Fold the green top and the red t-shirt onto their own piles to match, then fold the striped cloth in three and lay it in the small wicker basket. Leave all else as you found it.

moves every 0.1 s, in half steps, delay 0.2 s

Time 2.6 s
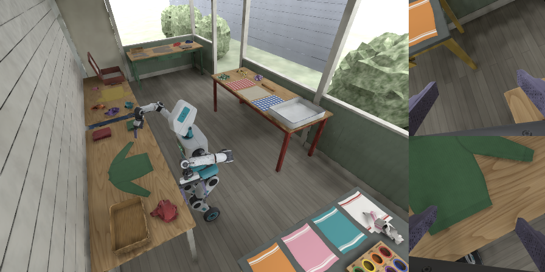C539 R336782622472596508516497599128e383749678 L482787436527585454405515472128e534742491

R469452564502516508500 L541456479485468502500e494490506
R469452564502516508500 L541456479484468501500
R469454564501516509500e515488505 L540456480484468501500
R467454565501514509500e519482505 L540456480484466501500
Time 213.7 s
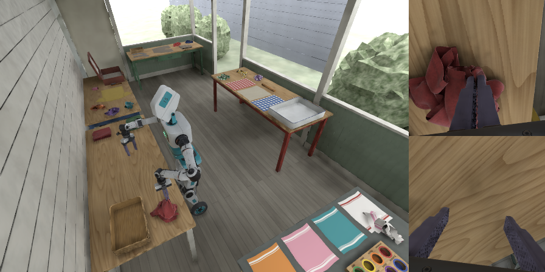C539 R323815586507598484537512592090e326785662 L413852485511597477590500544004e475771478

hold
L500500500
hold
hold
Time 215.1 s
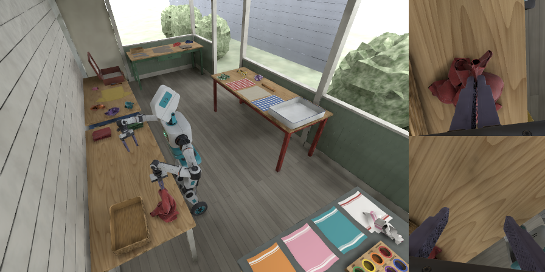C539 R324809596527591470561508579090e328780681 L405826494500600498590501544004e477767479

R501480532492522475500 L471428529520500509500
R500478531490522476500 L472426531521500511500
R503472524485518479500 L467424534523500511500
R507468519481512484500 L461424536523500511500e474482495
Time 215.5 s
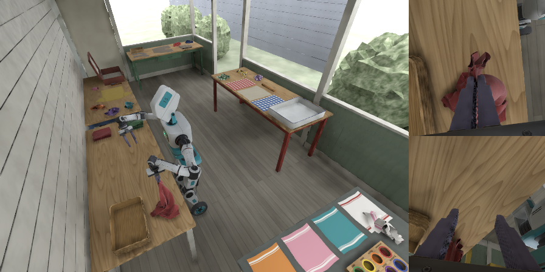C539 R324805602536584459573502569060e330781689 L399812500494599512590500544004e475765478

R508466514479510485500 L459426537523500511500e474480495
R508464514479510485500 L459424540523500511500
R509464515479510485500 L459424540524500513500
R507464515476510484500 L460422538524500513500
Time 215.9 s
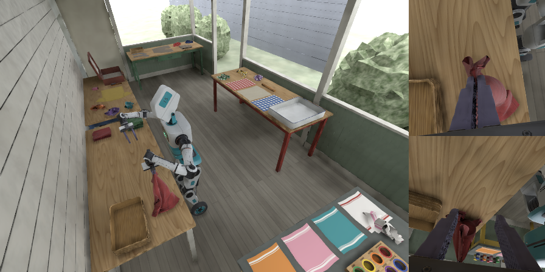C539 R325798606541572444580502561060e335782699 L391795508486595529590500544004e470762477

R507464515476512484500 L460422538524500513500
R507462515479512485500 L458422538524498513500
R508462516479510485500 L459422537523498511500
R508464516476510484500 L459422537523500511500
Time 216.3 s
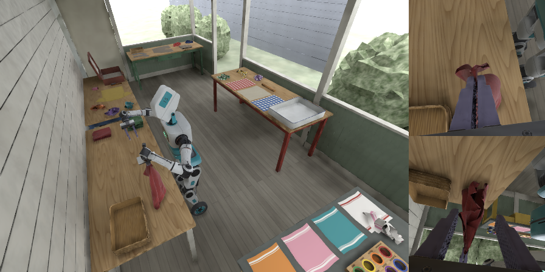C539 R327788610543554428585502552060e344782711 L381776518476585548590500544004e461758476

R505464516476510484500 L460420538524500513500e471480502
R505464516479510485500 L462420537524500513500e473482502
R505468511484506489500 L468416529524500513500e476484503
R500474504486502492500 L476414522523500511500e474482504
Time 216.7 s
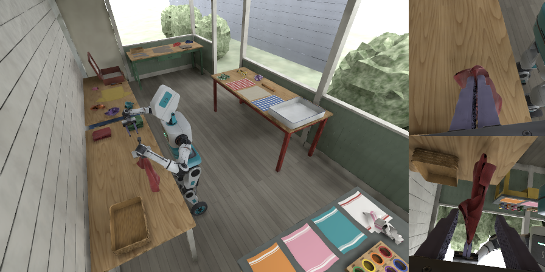C539 R328781613542538418589501546060e350781717 L374761525470574560590500544004e455755476

R497478502487500494500 L479412520521500511500
R498480504487500494500 L479414520521500511500
R498478504487500494500 L479414520521500511500
R499476503487500494500 L481412519521500511500
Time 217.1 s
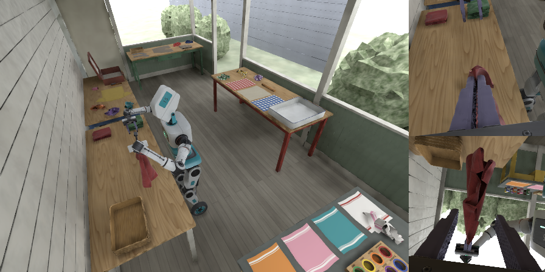C539 R328776614542527413590500544060e353779721 L368742530465561571590500544004e449751477

R499478503489500493500 L481410519521500511500e477478509
R498478504489500493500 L481412519521498511500e480478510
R498478504487500494500 L481412519521498511500
R499480503487498494500 L482418516521500511500e466492509
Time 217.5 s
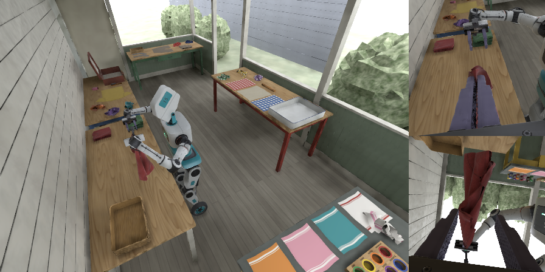C539 R328771615543516411590500544060e354779722 L364723534461546580590500544004e443747479

R499488503 L487448510514500508500
hold
hold
hold
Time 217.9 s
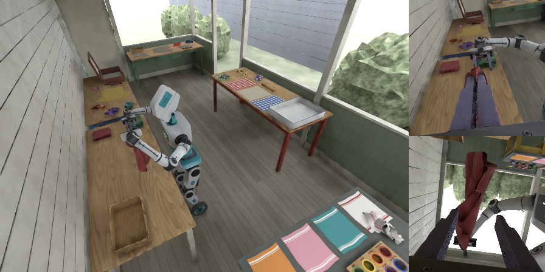C539 R328768616544509411590500545060e355780722 L361709537458534584590500544004e437744481

hold
hold
hold
L500502500
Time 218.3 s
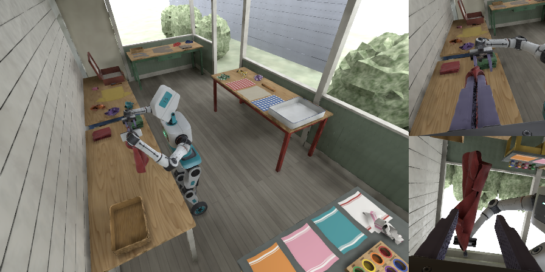C539 R328768616544509411590500545060e355780722 L361709537458534584590500545004e437744481

hold
hold
hold
hold
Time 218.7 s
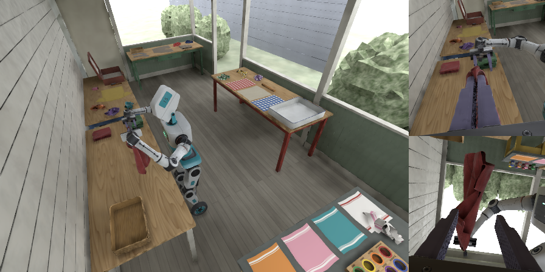C539 R328768616544509411590500545060e355780722 L361709537458534584590500544004e437744481

hold
hold
hold
hold
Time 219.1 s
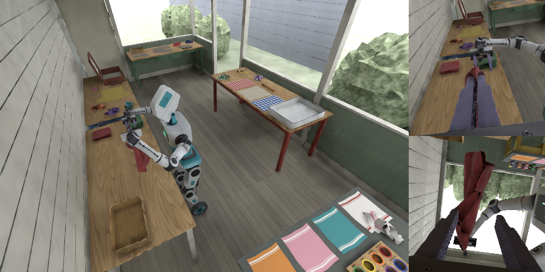C539 R328768616544509411590500545060e355780722 L361709537458534584590500545004e437744481

hold
hold
hold
hold
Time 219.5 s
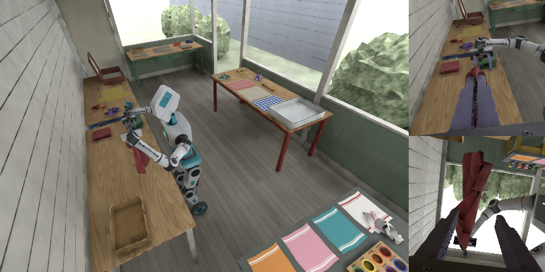C539 R328768616544509411590500545060e355780722 L361709537458534584590500545004e437744481

hold
hold
hold
hold
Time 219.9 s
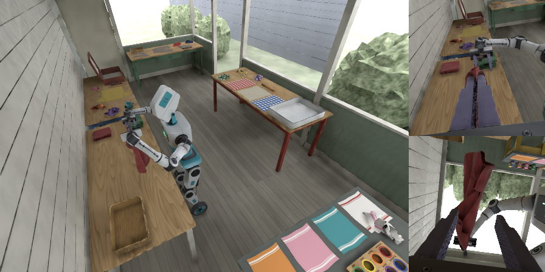C539 R328768616544509411590500545060e355780722 L361709537458534584590500545004e437744481

hold
hold
hold
hold
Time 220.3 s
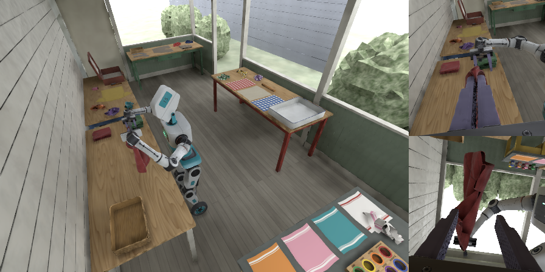C539 R328768616544509411590500545060e355780722 L361709537458534584590500545004e437744481

hold
hold
hold
hold
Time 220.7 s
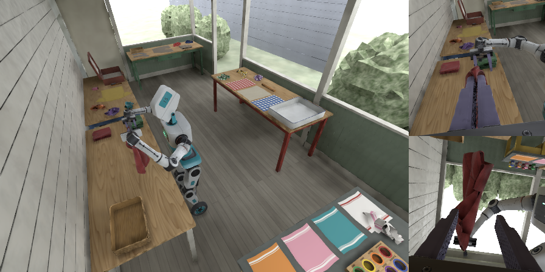C539 R328768616544509411590500545060e355780722 L361709537458534584590500545004e437744481

hold
hold
hold
hold
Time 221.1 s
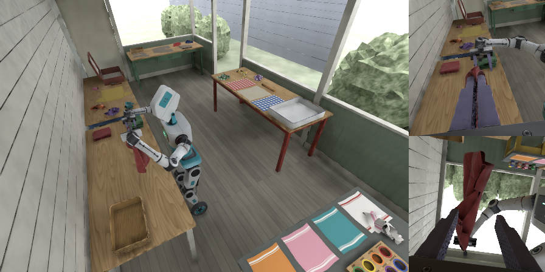C539 R328768616544509411590500545060e355780722 L361709537458534584590500545004e437744481

hold
R503504493 L500530500493500497500
R507508489 L498562501489500493500
R508512486 L498574501487500494500
R508512486 L500574500487500494500
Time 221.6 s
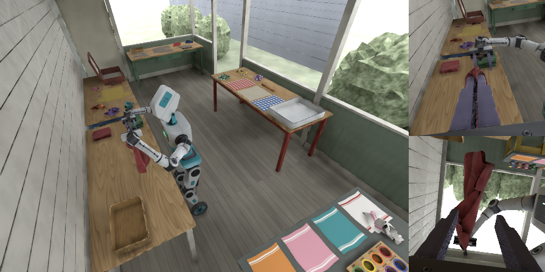C539 R328768615544509411590500544060e355780722 L361712537458536583590500545004e437745480

R508512486 L501574502486502492500
R506512487 L501574502486502492500e513512494
R506512487 L498572501486500492500e516510495
R508510486 L500572500486498492500e516512495
